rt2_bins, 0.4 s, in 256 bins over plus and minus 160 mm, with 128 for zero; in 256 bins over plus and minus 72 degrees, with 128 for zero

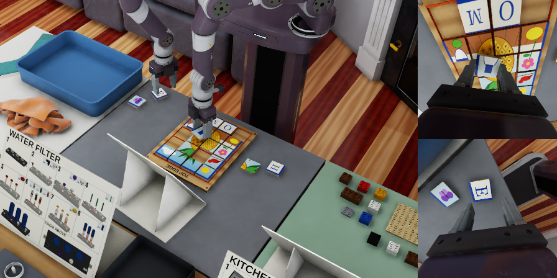R 223 -266 53, 1 1 -100, -93 38 0, 62. L 337 -22 58, -1 0 -100, 34 94 0, 50. Base. Camera 1512 750 1389, -60 -38 -70, -56 83 3

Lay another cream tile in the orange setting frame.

0 127 113 127 128 128 125 87 137 91 126 128 128 154 130 128 128 128
